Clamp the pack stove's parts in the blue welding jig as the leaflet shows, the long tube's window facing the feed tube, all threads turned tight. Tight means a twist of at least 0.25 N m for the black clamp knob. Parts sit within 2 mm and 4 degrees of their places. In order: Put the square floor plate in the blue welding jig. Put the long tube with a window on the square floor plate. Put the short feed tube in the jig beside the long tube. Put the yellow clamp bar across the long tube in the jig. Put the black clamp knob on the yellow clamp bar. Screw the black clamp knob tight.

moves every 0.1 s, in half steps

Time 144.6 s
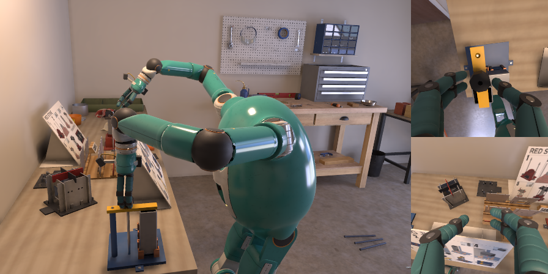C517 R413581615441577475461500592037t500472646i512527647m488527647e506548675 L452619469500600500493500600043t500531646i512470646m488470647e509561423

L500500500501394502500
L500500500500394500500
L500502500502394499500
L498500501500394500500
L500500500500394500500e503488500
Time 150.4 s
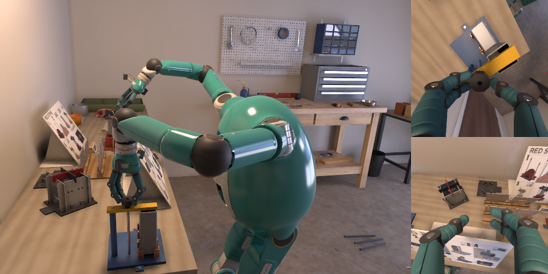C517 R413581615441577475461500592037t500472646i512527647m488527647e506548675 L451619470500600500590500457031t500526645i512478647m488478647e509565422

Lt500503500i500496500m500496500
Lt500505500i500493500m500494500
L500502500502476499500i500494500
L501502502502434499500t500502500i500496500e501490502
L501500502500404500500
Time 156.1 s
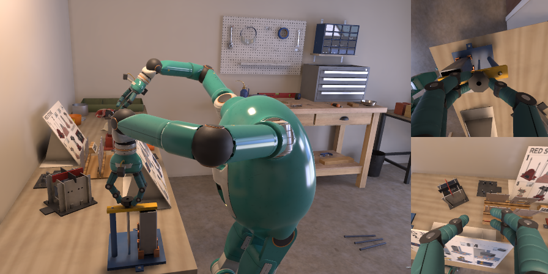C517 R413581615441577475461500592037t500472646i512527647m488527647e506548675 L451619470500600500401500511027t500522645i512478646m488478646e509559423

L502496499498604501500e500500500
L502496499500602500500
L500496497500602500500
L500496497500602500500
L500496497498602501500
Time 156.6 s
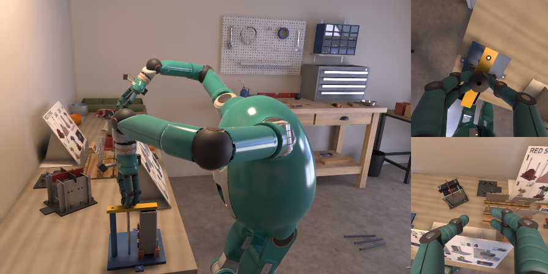C517 R413581615441577475461500592037t500472646i512527647m488527647e506548675 L451619470501600500452500588027t500522645i512479646m488478646e509561423

L500496497498602501500
L500496497500602500500e500498500
L500496497500604500500
L499496496498602501500
L497496497498602501500
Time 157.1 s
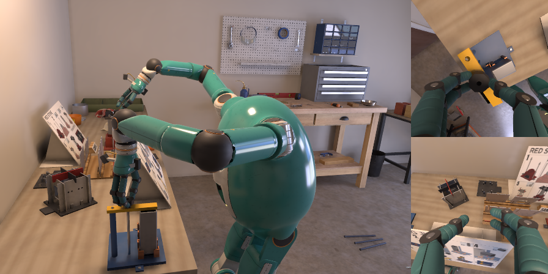C517 R413581615441577475461500592037t500472646i512527647m488527647e506548675 L452619470500600500535500594027t500523645i512479646m488479646e509562423

L499496498500604500500
L499496498500604500500
L499496498500604500500
L499496498500604500500e500498500
L499496498498604501500
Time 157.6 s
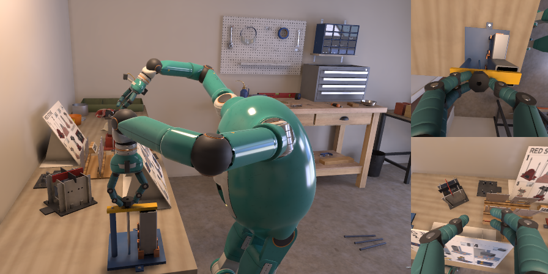C517 R413581615441577475461500592037t500472646i512527647m488527647e506548675 L452619470501600500599499517027t500523645i512479646m488479646e509564423

L499496498498598501500
L497496497500562500500i500518494
L496496495500526500500
hold
hold
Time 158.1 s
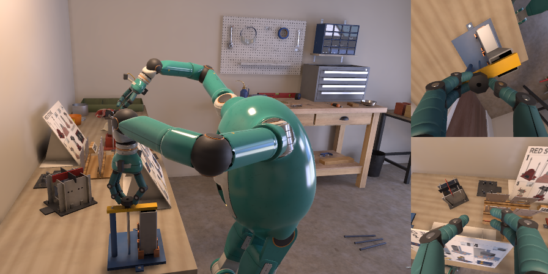C517 R414581615441577475461500592037t500472646i512527647m488527647e506548675 L452619470500600501596500472026t500523645i512481646m488479646e509564423

Lt500479492i500513496m500516495
Lt500493498i500504499m500506499
Lt500501500i500499500m500499500
L498498494t500502500i500498500m500498500
Lt500502500i500497500m500496500
Lt500502500i500496500m500496500
Lt500504500i500492500m500494500
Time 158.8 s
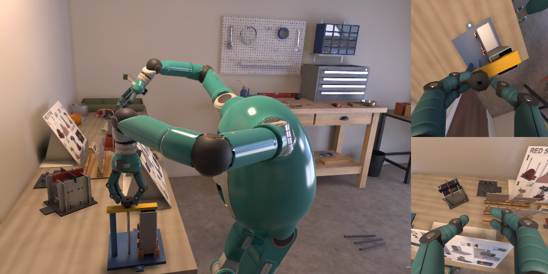C517 R413581615441577475461500592037t500472646i512527647m488527647e506548675 L451619470500600500595500470034t500527646i512477646m488476647e509564422

Lt500505499
Lt500503500i500496500
Lt500501500
L500500500500492500500t500499500
L500500500500456500500
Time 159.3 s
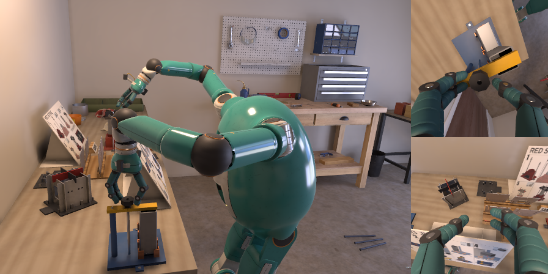C517 R413581615441577475461500592037t500472646i512527647m488527647e506548675 L451619469500600500596500472044t500531645i512471646m488471647e509564422

L500500500500416500500
L500500500500398500500
L500500500500396500500e501488502
L500498500500396500500
L500498500501396502500
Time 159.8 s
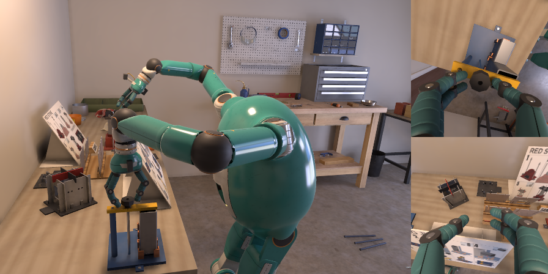C517 R413581615441577475461500592037t500472646i512527647m488527647e506548675 L451619469500600500583500556043t500531645i512471646m488471647e509562423

L500502500501394502500
L500500500500394500500
L500498500502394499500
L501500502502394499500e501490502
L500500500500394500500
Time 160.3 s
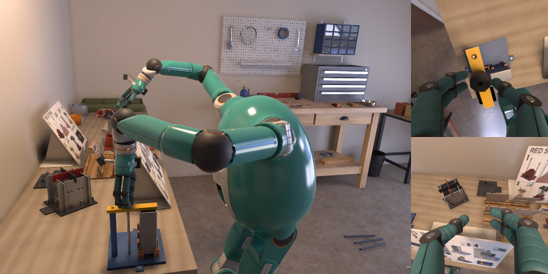C517 R413581615441577475461500592037t500472646i512527647m488527647e506548675 L452619470501600500499500600043t500531645i512471646m488471647e509562423

L500498500498402501500
L500500500500438500500
hold
hold
Lt500496500i500504500m500505500
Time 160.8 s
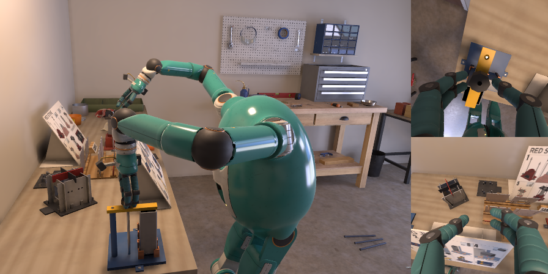C517 R413581615441577475461500592037t500472646i512527647m488527647e506548675 L451619470501600500454500589043t500531645i512471646m488471647e509561423

Lt500488500i500512500m500512500
Lm500512500
Lt500497500i500501500m500500499
Lt500493497i500502498m500503498
Lt500483493i500510496m500512495
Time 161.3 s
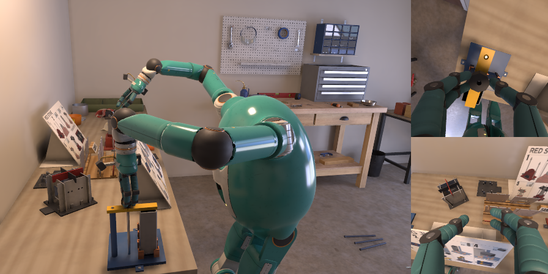C517 R413581615441577475461500592037t500472646i512527647m488527647e506548675 L451619470500600500454500589031t500525646i512478646m488477646e509561423

Lt500473488i500518493m500520493
Lt500475489
L502500499500504500500t500473488i500519493m500521492
L502500499500524500500
L502500499500546500500
L500500497498558501500m500520493
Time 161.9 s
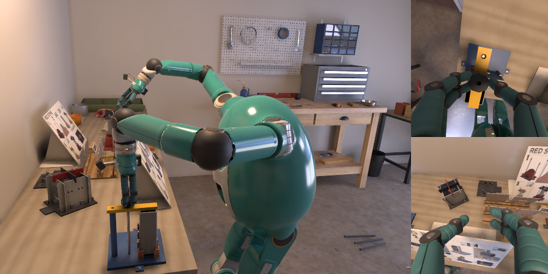C517 R413581615441577475461500592037t500472646i512527647m488527647e506548675 L451619470501600500464500593027t500524645i512479646m488479646e509561423

L499498496498558501500
L496498498500538500500i500520493m500516494
hold
L493498498i500522492m500513495
hold
Lt500479492i500517495m500510497
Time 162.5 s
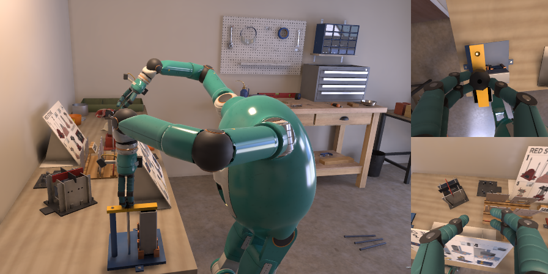C517 R414581615441577475461500592037t500472646i512527647m488527647e506548675 L452619470501600500493500600026t500523645i512478646m488483645e509562423

Lt500493498i500506499m500503499
Lt500501500i500499500m500499500
Lt500502500i500498500m500498500
Lt500503500i500497500m500497500
Lt500503500i500496500m500496500
Lt500509500i500492500m500487500
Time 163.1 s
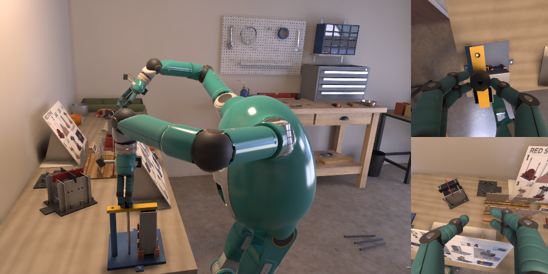C517 R413581615441577475461500592037t500472646i512527647m488527647e506548675 L452619469501600500495500600034t500528645i512474646m488479646e509562423

Lm500485500
Lt500504500
Lm500496500
L500498500
L500482500
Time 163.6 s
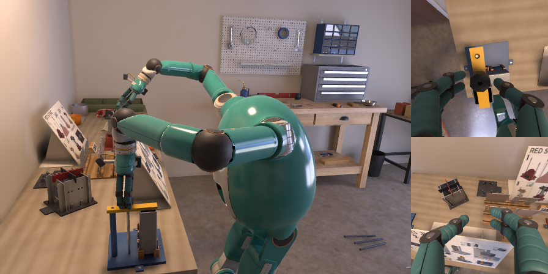C517 R413581615441577475461500592037t500472646i512527647m488527647e506548675 L451619470501600500495500600050t500534645i512468646m488466646e509562423

L500464500t500502500i500498500m500499500
L504452502
L508450506t500504500i500496500m500497500
L516448513e507470502
L527448520t500504500i500495500m500496500
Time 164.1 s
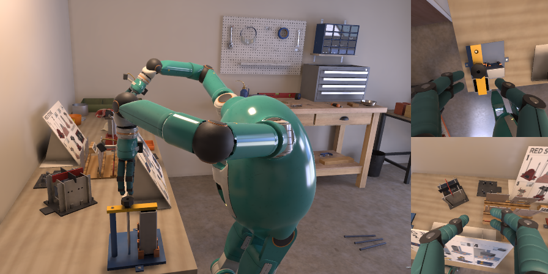C517 R413581615441577475461500592037t500472646i512527647m488527647e506548675 L453607471500600500495500600056t500537645i512464646m488464646e510556424

L533448524500500500500t500505500i500494500m500494500
L537452526i500496500m500496500
L531464521t500505500i500495500m500495500
L520476515i500497500
L509488508
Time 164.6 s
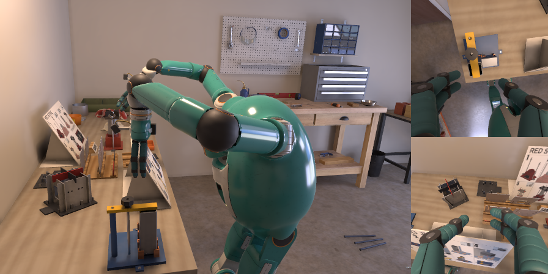C517 R413581615441577475461500592037t500472646i512527647m488527647e506548675 L461596477500600500495500600068t500543645i512458646m488458646e512550424

hold
hold
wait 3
L500502500
hold
L500502500
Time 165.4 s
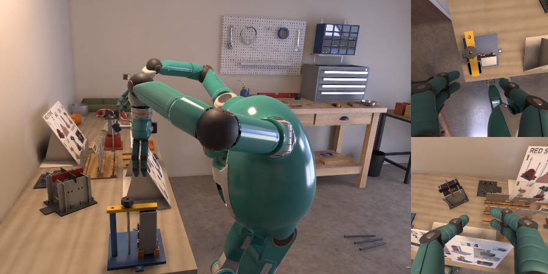C517 R413581615441577475461500592037t500472646i512527647m488527647e506548675 L461595477500600500495500600070t500544645i512457646m488457646e512550424

hold
hold
hold
hold
hold
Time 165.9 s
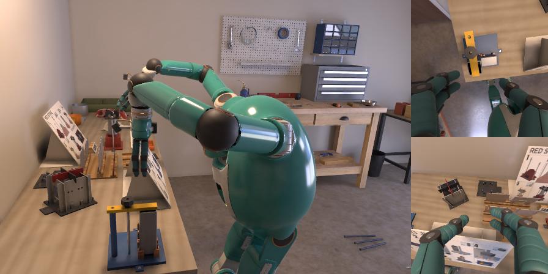C517 R413581615441577475461500592037t500472646i512527647m488527647e506548675 L461595477500600500495500600070t500544645i512457646m488457646e512550424

hold
hold
hold
hold
hold
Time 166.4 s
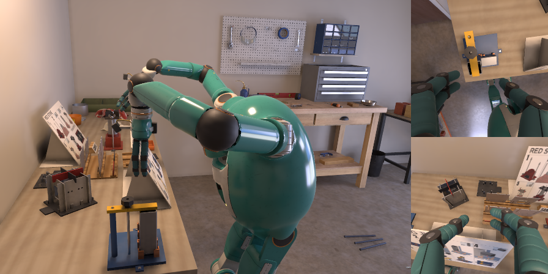C517 R413581615441577475461500592037t500472646i512527647m488527647e506548675 L461595477500600500495500600070t500544645i512457646m488457646e512550424

done
